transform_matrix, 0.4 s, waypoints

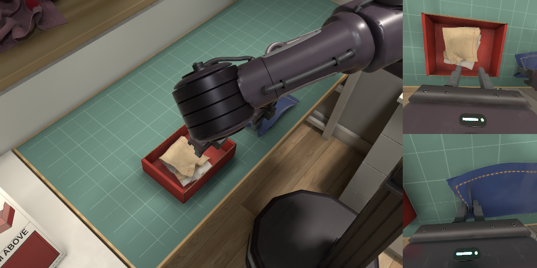R 349 58 13, 3 -5 -100, 0 -100 5, 16. L 364 299 118, 21 -9 -97, -2 -100 9, 40. Base. Camera -25 783 979, 39 -47 -79, -74 -67 3
right matrix: 0.999 -0.002 0.035 0.349 -0.001 -0.999 -0.052 0.058 0.035 0.052 -0.998 0.013; gripper: 0.016
left matrix: 0.978 -0.016 0.209 0.364 0.002 -0.996 -0.086 0.299 0.210 0.085 -0.974 0.118; gripper: 0.040
base: 0.000 0.000 0.000

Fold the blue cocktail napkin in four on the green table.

right matrix: 0.999 -0.003 0.033 0.347 0.000 -0.996 -0.091 0.049 0.033 0.091 -0.995 0.009; gripper: 0.010
left matrix: 0.978 -0.016 0.209 0.364 0.002 -0.996 -0.086 0.299 0.210 0.084 -0.974 0.119
